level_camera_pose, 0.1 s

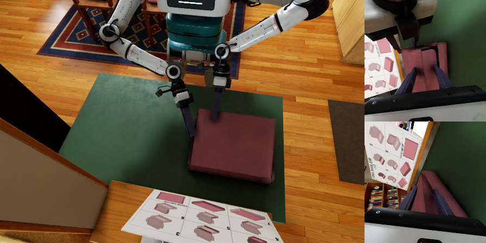R 2 790 385, 26 50 -82, -15 86 48, 53. L 100 778 462, -12 77 -63, 14 64 75, 57. Base. Camera 903, -4 87 49, 100 5 0
R500698346526550418485586548053 L525695365488577437514564575057 B500500500

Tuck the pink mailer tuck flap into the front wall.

R501703347526553419484585551057 L525696365488576437514564575056
